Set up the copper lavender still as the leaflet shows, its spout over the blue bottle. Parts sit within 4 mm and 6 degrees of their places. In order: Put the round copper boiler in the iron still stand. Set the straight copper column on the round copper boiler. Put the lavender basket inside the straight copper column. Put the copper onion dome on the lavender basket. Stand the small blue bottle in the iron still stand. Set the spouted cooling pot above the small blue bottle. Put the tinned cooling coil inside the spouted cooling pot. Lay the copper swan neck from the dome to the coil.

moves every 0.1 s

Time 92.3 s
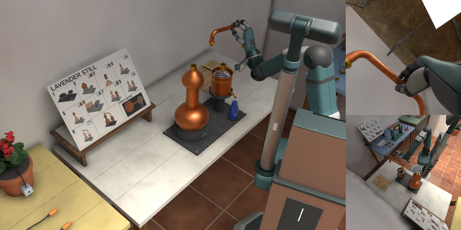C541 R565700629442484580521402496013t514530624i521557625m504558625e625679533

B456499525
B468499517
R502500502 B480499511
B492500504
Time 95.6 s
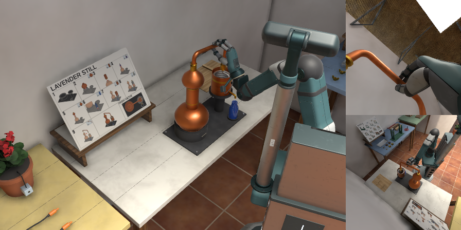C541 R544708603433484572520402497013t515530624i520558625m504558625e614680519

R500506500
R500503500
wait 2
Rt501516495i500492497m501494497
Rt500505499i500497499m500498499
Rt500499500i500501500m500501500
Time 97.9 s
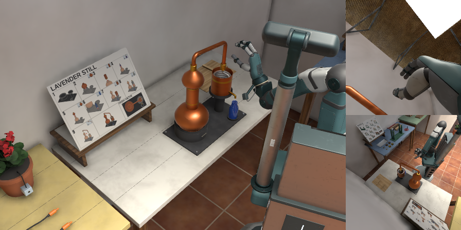C541 R563699579433484573520402497041t515519624i521574625m504574625e632673494

hold
hold
hold
hold
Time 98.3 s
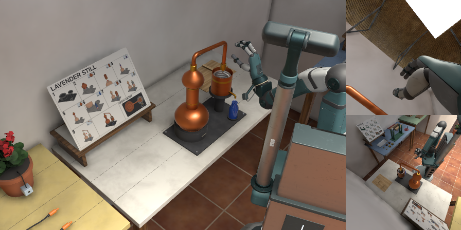C541 R563699579433484573520402497041t515519624i521574625m504574625e632673494

hold
hold
hold
hold
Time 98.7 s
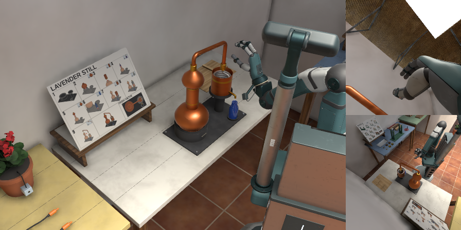C541 R563699579433484573520402497041t515519624i521574625m504574625e632673494

done
